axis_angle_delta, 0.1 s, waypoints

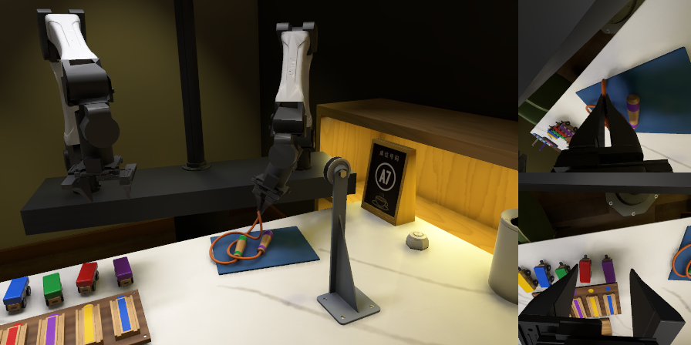R 273 -215 913, -2 0 -100, 8 100 0, 75. L 234 130 812, -3 -46 -88, 52 75 -41, 4. Camera 1109 -90 1224, -92 23 -32, 25 97 -2

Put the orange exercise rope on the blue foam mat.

right position: 0.0 0.1 0.0; rotation: -0.91 -0.36 0.18 0.6
left position: 0.7 2.9 -1.0; gripper: 0.0
